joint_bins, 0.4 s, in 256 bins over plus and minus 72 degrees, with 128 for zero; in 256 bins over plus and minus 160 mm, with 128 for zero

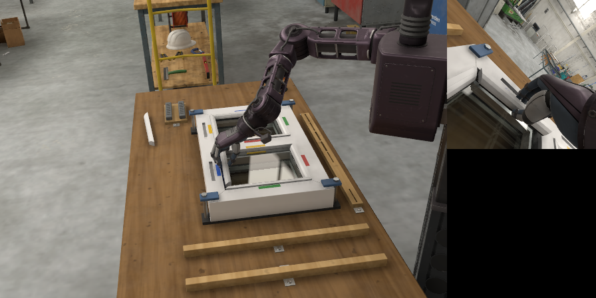R joints 90 7 -115 100 34 -59 88, 497 127 931, 17 0 -99, 85 51 15, 14, tips 12 25 104, 19 52 105, 5 52 105, -8 34 48, -18 34 43. Torso joints 703. Base. Camera 3 1165 1675, 37 -77 -52, -91 -40 -5

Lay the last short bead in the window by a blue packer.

126 126 129 126 129 128 128 0 127 128 128 128 128 128 128 128 128 128 128 128 128 129 128 128 128 128 128
